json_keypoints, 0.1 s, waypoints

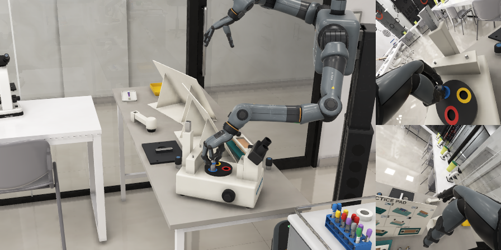R 562 67 493, 0 0 -100, 100 0 0, 96, tips 17 -13 122, 29 106 123, 6 107 125, -18 107 121. L 504 574 152, 0 -1 -100, -87 -49 1, 15, tips 18 -32 123, 25 -62 124, 6 -64 124, -13 -40 59. Base. Camera 278 2343 1059, 17 -90 -39, -98 -19 2
{"right": {"points": [562.5, 66.9, 613.1, 504.5, 67.0, 493.1, 620.5, 67.0, 493.1], "thumb": [16.8, -12.8, 121.9], "index": [29.1, 106.0, 123.5], "middle": [5.6, 107.0, 124.6], "ring": [-18.0, 106.8, 121.1]}, "left": {"points": [503.9, 575.5, 272.0, 488.6, 565.9, 152.1, 518.7, 583.0, 151.9], "thumb": [18.2, -31.7, 122.6], "index": [24.9, -61.9, 123.8], "middle": [5.6, -63.6, 124.0], "ring": [-13.3, -40.5, 59.0]}, "base": [0.0, 0.0, 0.000]}

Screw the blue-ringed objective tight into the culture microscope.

{"right": {"points": [562.8, 68.0, 612.9, 504.8, 68.0, 492.9, 620.8, 68.0, 492.9], "thumb": [16.8, -12.7, 121.9]}, "left": {"points": [501.5, 578.2, 271.8, 491.9, 579.6, 151.8, 511.6, 574.4, 151.9], "thumb": [17.0, -41.1, 119.8], "index": [24.9, -58.0, 122.4], "middle": [5.6, -57.3, 121.6], "ring": [-13.3, -41.9, 56.8]}, "base": [-0.1, 0.0, 0.001]}
